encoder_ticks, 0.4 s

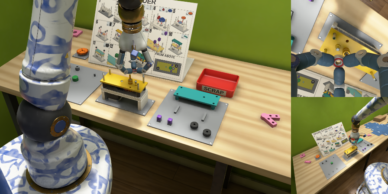R joints 23 16 16 115 -6 49 -87, 451 -60 139, 1 0 -100, 12 99 0, 15, tips 0 -18 133, 13 8 133, -12 7 133. Torso joints 503. Base. Camera -343 -363 694, 75 25 -62, 31 -95 -1
2306,2229,2230,3360,1980,2607,1062,15,0,-18,133,13,8,133,-12,7,133,503,0,0,2048

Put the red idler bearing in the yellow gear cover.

2298,2258,2223,3379,1964,2559,1078,0,0,-8,127,0,0,123,3,0,122,503,0,0,2048
